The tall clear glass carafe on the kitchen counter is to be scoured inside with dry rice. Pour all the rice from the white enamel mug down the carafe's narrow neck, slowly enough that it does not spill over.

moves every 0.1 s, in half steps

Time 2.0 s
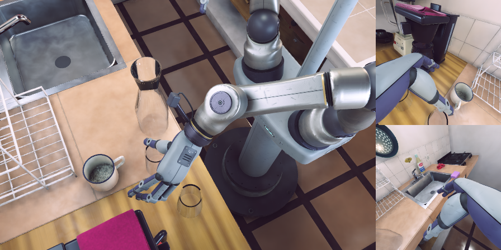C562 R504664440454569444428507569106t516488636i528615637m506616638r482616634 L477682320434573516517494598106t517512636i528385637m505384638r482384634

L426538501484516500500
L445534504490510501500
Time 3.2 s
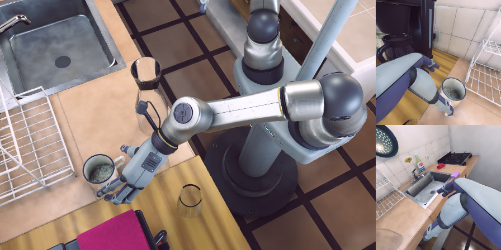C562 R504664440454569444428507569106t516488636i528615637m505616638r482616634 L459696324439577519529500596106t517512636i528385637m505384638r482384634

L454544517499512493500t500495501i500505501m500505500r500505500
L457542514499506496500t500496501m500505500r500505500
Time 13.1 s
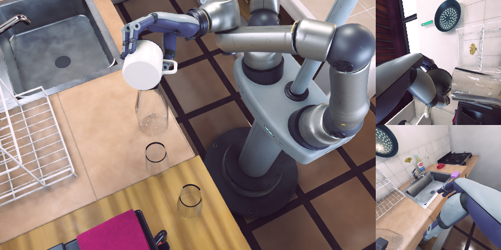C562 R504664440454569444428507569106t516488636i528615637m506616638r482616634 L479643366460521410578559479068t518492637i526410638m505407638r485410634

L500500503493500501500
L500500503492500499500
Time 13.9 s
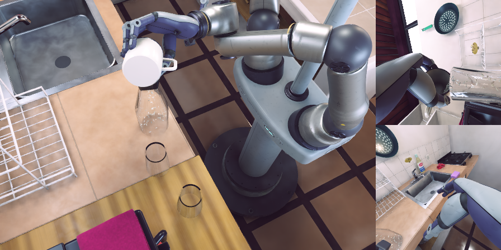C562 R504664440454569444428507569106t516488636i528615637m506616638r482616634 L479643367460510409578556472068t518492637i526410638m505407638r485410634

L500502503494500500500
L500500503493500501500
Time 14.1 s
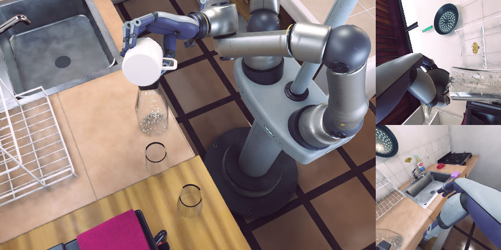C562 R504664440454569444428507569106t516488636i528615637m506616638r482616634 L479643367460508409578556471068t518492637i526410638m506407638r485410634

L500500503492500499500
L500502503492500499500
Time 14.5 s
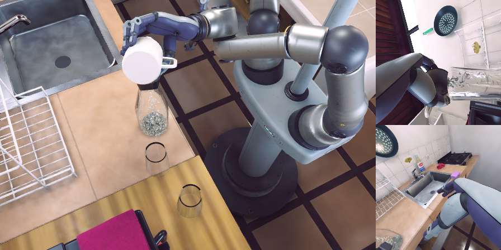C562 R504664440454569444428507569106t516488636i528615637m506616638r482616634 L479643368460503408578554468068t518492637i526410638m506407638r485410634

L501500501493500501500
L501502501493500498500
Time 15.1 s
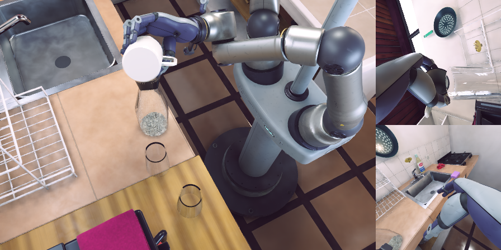C562 R504664440454569444428507569106t516488636i528615637m506616638r482616634 L479643368461495408578551464068t518492637i526410638m506407638r485410634

L500502503492500499500
L500502503490500501500
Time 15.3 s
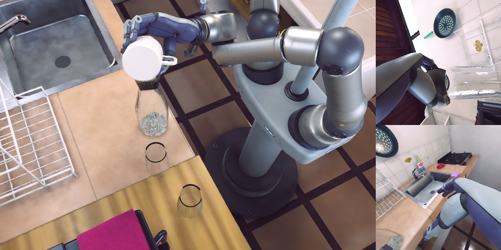C562 R504664440454569444428507569106t516488636i528615637m506616638r482616634 L479643369461492408578550462068t518492637i526410638m505407638r485410634

L501502504489500502500
L500502506487500501500
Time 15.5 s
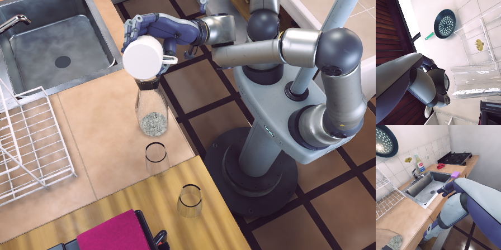C562 R504664440454569444428507569106t516488636i528615637m505616638r482616634 L479643369461488409577549460068t518492637i526410638m505407638r485410634

L500502506486500499500
L501502504483500499500
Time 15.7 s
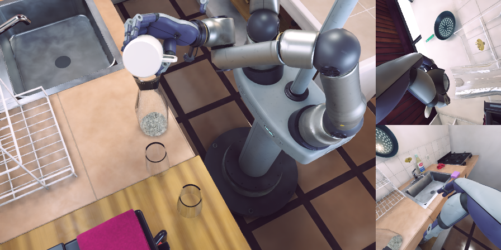C562 R504664440454569444428507569106t516488636i528615637m505616638r482616634 L479643370461483410578547457068t518492637i526410638m505407638r485410634

L500504506480500502500
L500506506479500500500
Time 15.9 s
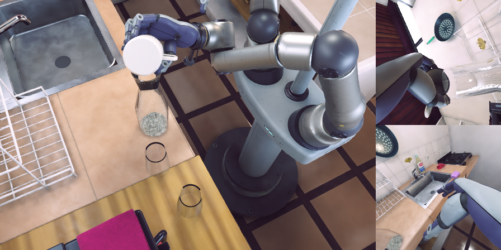C562 R504664440454569444428507569106t516488636i528615637m506616638r482616634 L479643371461476411577544454068t518492637i526410638m505407638r485410634

L500504506480500499500
L500502503484500500500
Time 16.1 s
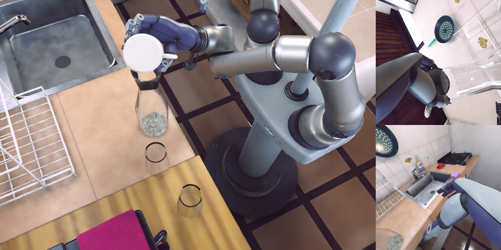C562 R504664440454569444428507569106t516488636i528615637m505616638r482616634 L479643371460470413577540451068t518492637i526410638m506407638r485410634

hold
hold
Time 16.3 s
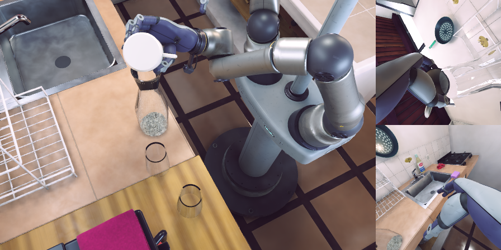C562 R504664440454569444428507569106t516488636i528615637m505616638r482616634 L479643371460467414577538449068t518492637i526410638m505407638r485410634

hold
L500500500
hold
L501498499506500500500
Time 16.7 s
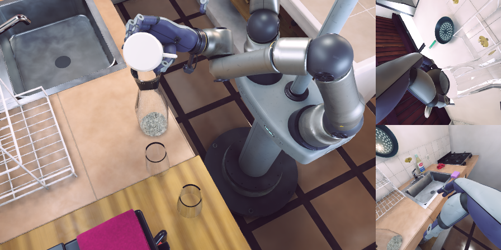C562 R504664440454569444428507569106t516488636i528615637m506616638r482616634 L479643371461467414577538449068t518492637i526410638m506407638r485410634

L500496497516500500500
L500492494524500500500
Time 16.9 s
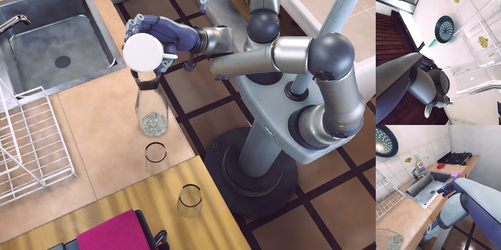C562 R504664440454569444428507569106t516488636i528615637m506616638r482616634 L479643371461471413577541452068t518492637i526410638m506407638r485410634

L501492492531500499500
L501492489536500498500
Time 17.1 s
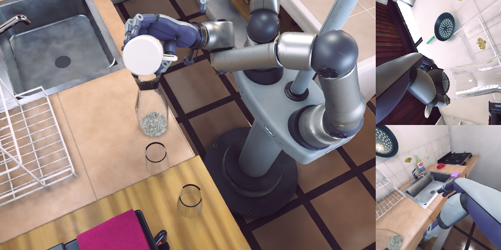C562 R504664440454569444428507569106t516488636i528615637m505616638r482616634 L479643370461482410578546457068t518492637i526410638m505407638r485410634

L501492489536502498500
L501492489537502499500
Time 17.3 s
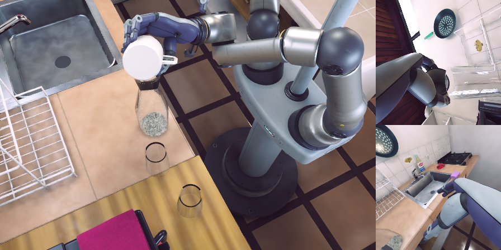C562 R504664440454569444428507569106t516488636i528615637m506616638r482616634 L479643369460495408578551463068t518492637i526410638m506407638r485410634

L501494489535500501500
L501494489534500499500
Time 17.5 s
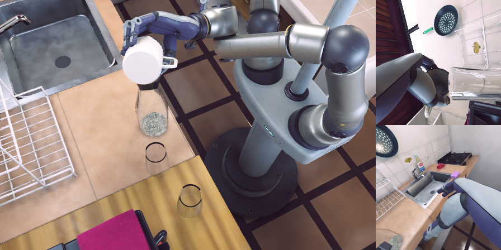C562 R504664440454569444428507569106t516488636i528615637m505616638r482616634 L479643367460508409578556471068t518492637i526410638m506407638r485410634

L501496489536500498500
L499496487537500499500
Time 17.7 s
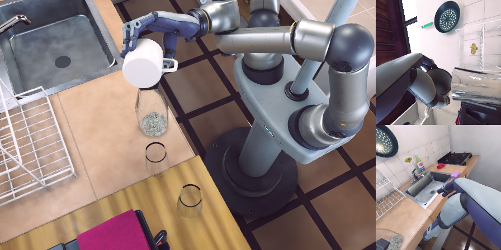C562 R504664440454569444428507569106t516488636i528615637m505616638r482616634 L479643366461520410578559479068t518492637i526410638m505407638r485410634

L501496486537500499500
L502494487534500499500
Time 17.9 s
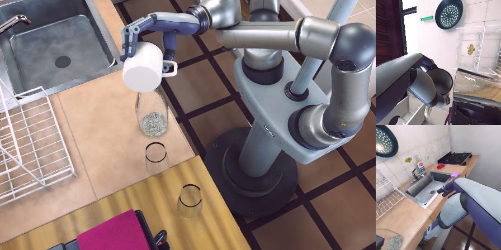C562 R504664440454569444428507569106t516488636i528615637m505616638r482616634 L479643365461533414579561488068t518492637i526410638m506407638r485410634

L504494486534500499500
L508494485537502499500
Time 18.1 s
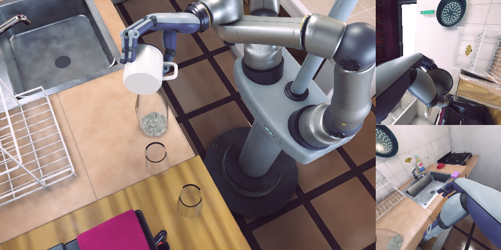C562 R504664440454569444428507569106t516488636i528615637m505616638r482616634 L480643363461544419579561496068t518492637i526410638m506407638r485410634

L512494487537502499500
L516494485536500498500
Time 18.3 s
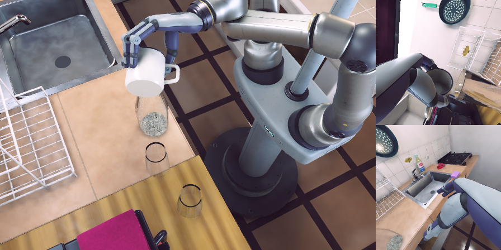C562 R504664440454569444428507569106t516488636i528615637m506616638r482616634 L481643362461556427579561504068t518492637i526410638m506407638r485410634

L519494483536500498500
L524492482537500499500
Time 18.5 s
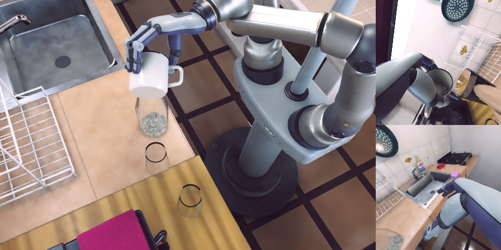C562 R504664440454569444428507569106t516488636i528615637m505616638r482616634 L483643361461565435579559513068t518492637i526410638m506407638r485410634

L527494479537500499500
L528496478534500499500
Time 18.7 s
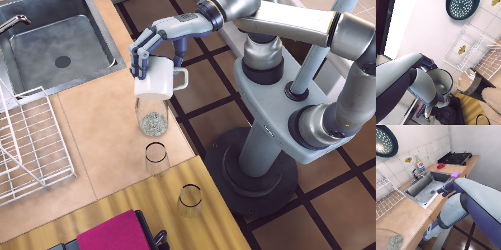C562 R504664440454569444428507569106t516488636i528615637m505616638r482616634 L486643359462574445580557521068t518492637i526410638m505407638r485410634

L529496472535500501500
L527492468535500501500
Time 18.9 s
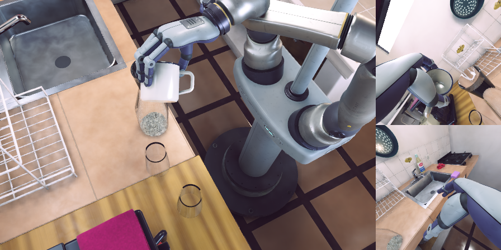C562 R504664440454569444428507569106t516488636i528615637m505616638r482616634 L489643356461581456580554528068t518492637i526410638m506407638r485410634

L522488464535498501500
L509490468535496504500
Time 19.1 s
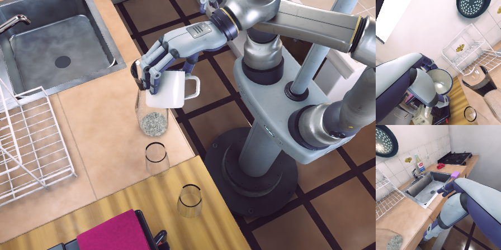C562 R504664440454569444428507569106t516488636i528615637m505616638r482616634 L492642353461586467579549536068t518492637i526410638m505407638r485410634

L493494471534494505500
L482498473534492508500
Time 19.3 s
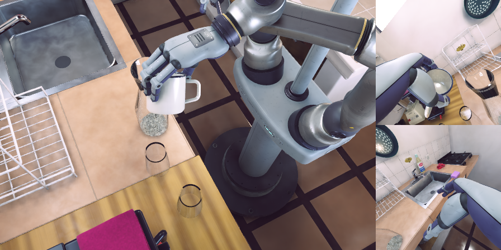C562 R504664440454569444428507569106t516488636i528615637m506616638r482616634 L491641350460589478578545544068t518492637i526410638m506407638r485410634

L476506476534490508500
L474510477534490508500
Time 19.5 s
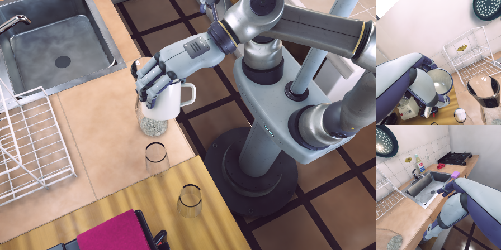C562 R504664440454569444428507569106t516488636i528615637m506616638r482616634 L488642348458590488574541553068t518492637i526410638m506407638r485410634

L472516477532490506500
L469520477534490505500
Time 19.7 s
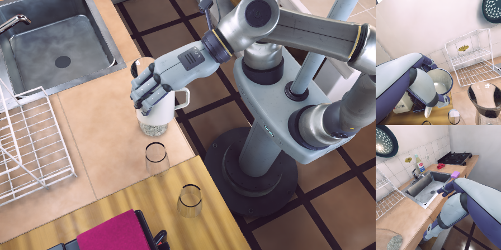C562 R504664440454569444428507569106t516488636i528615637m506616638r482616634 L485643346457590499571535560068t518492637i526410638m505407638r485410634

L466524480534488505500
L463528477532488506500
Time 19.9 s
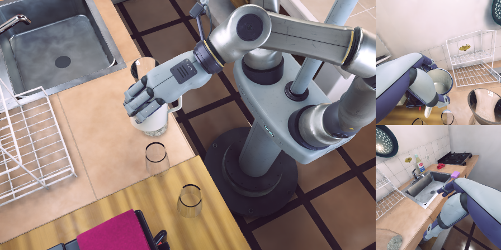C562 R504664440454569444428507569106t516488636i528615637m505616638r482616634 L481646344455589509568528568068t518492637i526410638m505407638r485410634

L460534476531486505500
L458540476532484503500
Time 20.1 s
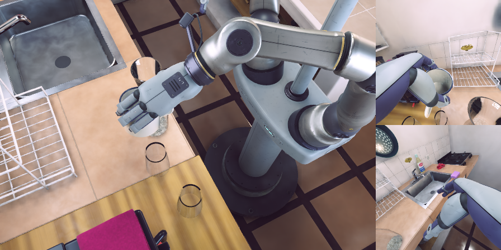C562 R504664440454569444428507569106t516488636i528615637m505616638r482616634 L477650342453586517564520574068t518492637i526410638m505407638r485410634

L453548477532484503500
L448558474530482503500
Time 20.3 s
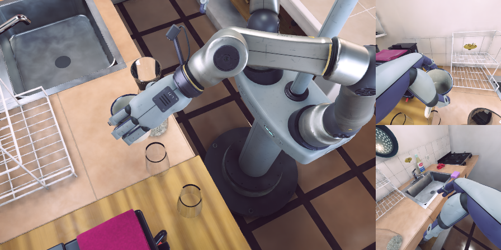C562 R504664440454569444428507569106t516488636i528615637m506616638r482616634 L472655340451583525559511580067t518492637i526410638m506407638r485410634

L441568472527480503500
L442576474517480501500
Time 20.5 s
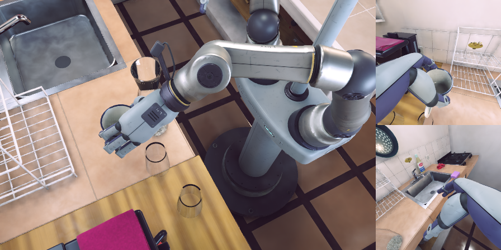C562 R504664440454569444428507569106t516488636i528615637m506616638r482616634 L467660338448581529555505584067t518492637i526410638m506407638r485410634

L446582476506482500500
L449586479500482500500
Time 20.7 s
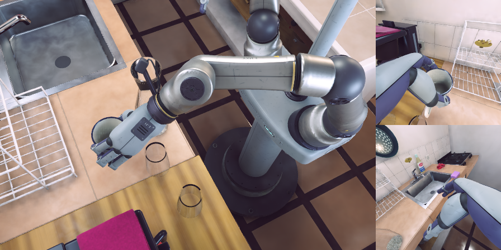C562 R504664440454569444428507569106t516488636i528615637m505616638r482616634 L459671334446579528547500588067t518492637i526410638m506407638r485410634

L452590479500482500500
L459596481500484500500
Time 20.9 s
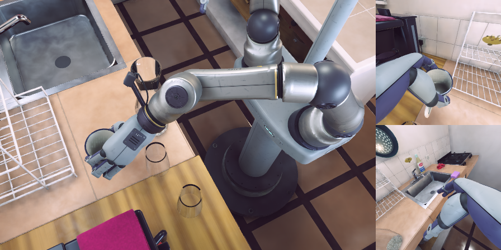C562 R504664440454569444428507569106t516488636i528615637m505616638r482616634 L453682332444579525541500591067t518492637i526410638m506407638r485410634

L467594484499486501500
L474586489499490501500
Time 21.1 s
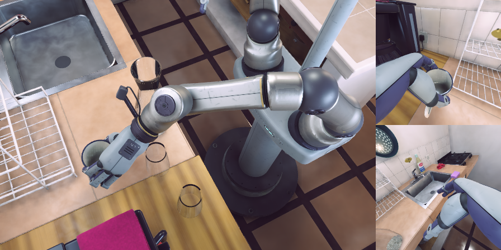C562 R504664440454569444428507569106t516488636i528615637m506616638r482616634 L449692330443579521536501593067t518492637i526410638m505407638r485410634

L482574492501494501500
L492558494
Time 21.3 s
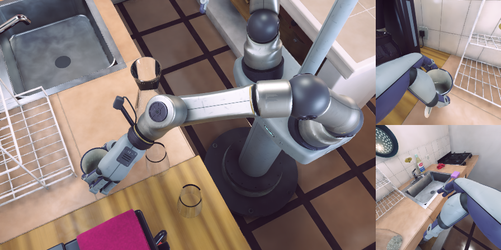C562 R504664440454569444428507569106t516488636i528615637m506616638r482616634 L447700329442579520534501594067t518492637i526410638m506407638r485410634

L495544497
L499530499
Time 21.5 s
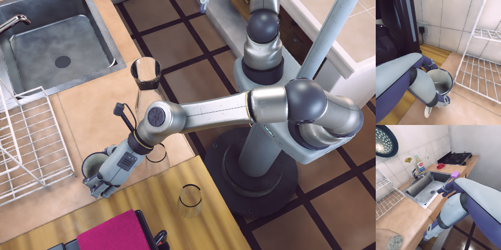C562 R504664440454569444428507569106t516488636i528615637m506616638r482616634 L447706328442579520533500594067t518492637i526410638m505407638r485410634

L499520499
L500510500
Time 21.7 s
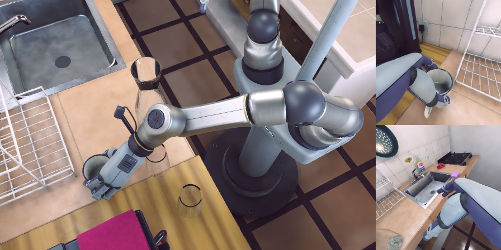C562 R504664440454569444428507569106t516488636i528615637m506616638r482616634 L447708328442579520533500594067t518492637i526410638m505407638r485410634

hold
hold
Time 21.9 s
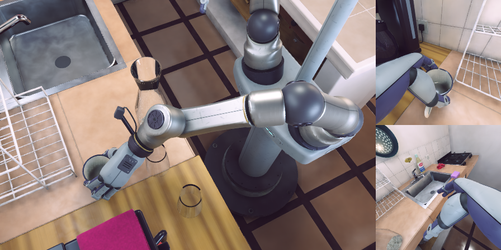C562 R504664440454569444428507569106t516488636i528615637m505616638r482616634 L447708328442579520533500594067t518492637i526410638m506407638r485410634

hold
L500500500t501485499i499508499m500505499r500502500
Lt501500500i500499500m500501500r500501500
Lt500501500m500499500r500499500
Lt499501500i500499500m500498500r500498500
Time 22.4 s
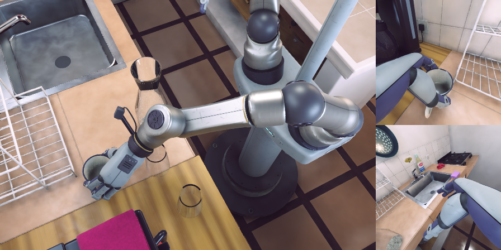C562 R504664440454569444428507569106t516488636i528615637m506616638r482616634 L446708328442579520533500594071t518495637i526408638m505406638r485410634

Lt499501500i500498500m500497500r500497500
Lt500502500i500497500m500497500r500497500
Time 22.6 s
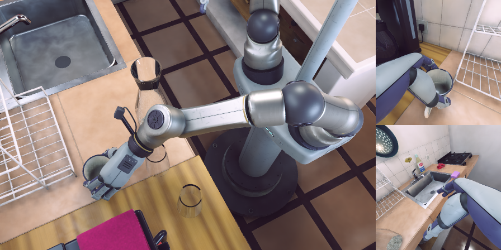C562 R504664440454569444428507569106t516488636i528615637m505616638r482616634 L446708328442579520533500594073t518495637i526408638m506404638r485408634

Lt500507500i501490500m500492500r499489500
Lt499511500i501486500m500488500r499485500
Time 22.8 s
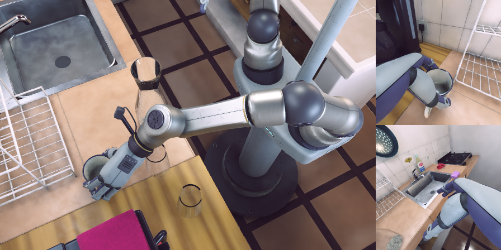C562 R504664440454569444428507569106t516488636i528615637m505616638r482616634 L446708328442579520533500594079t518498637i527404638m505401638r484404634

Li501488500m500490500r499487500
hold
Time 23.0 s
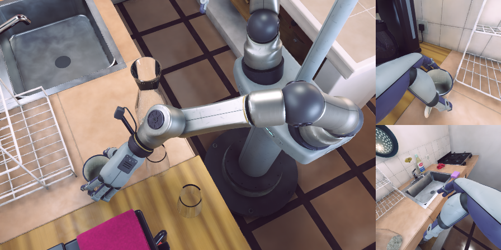C562 R504664440454569444428507569106t516488636i528615637m505616638r482616634 L447708328442579520533500594096t517506637i528394638m505393638r483393634

hold
hold
L506494498t500504500i500497501m500495500r499494500
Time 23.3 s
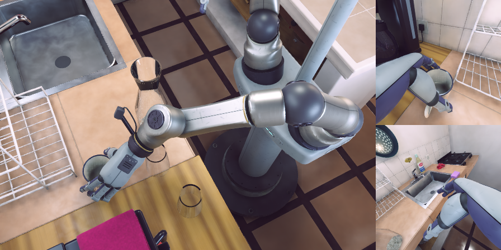C562 R504664440454569444428507569106t516488636i528615637m506616638r482616634 L447708328442579520533500594099t516507637i528392638m506391638r483391634

L516484494t500505499i500496500m500493500r499493500
L526474490t500504499i501494499
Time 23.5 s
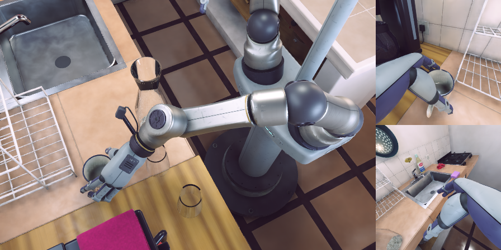C562 R504664440454569444428507569106t516488636i528615637m505616638r482616634 L448707328442579520533500594106t516511636i528389638m505387638r483386634

L533468489
L539462487
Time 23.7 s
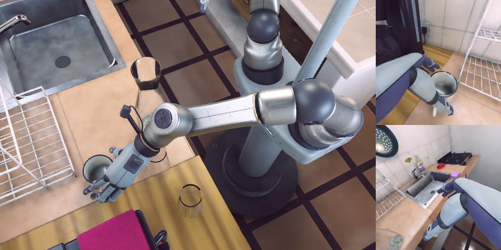C562 R504664440454569444428507569106t516488636i528615637m505616638r482616634 L452703326442579520533500594106t516512636i528386637m506385638r482384634

L543458486
L548452484
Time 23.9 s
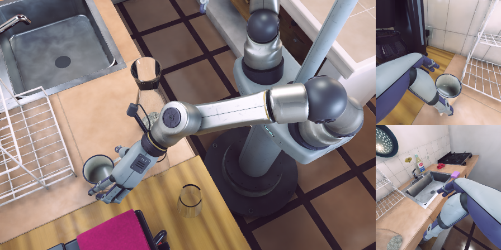C562 R504664440454569444428507569106t516488636i528615637m506616638r482616634 L456698325442579520533500594106t516512636i528385637m505384638r482384634

L553448485
L562444485
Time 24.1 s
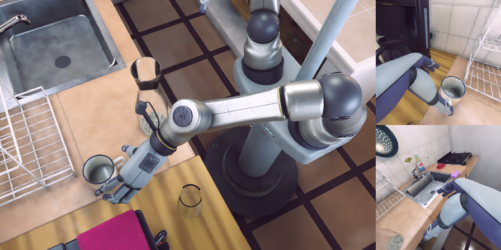C562 R504664440454569444428507569106t516488636i528615637m505616638r482616634 L462693323442579520533500594106t516512636i528385637m506384638r482384634

L567442486
L570446489
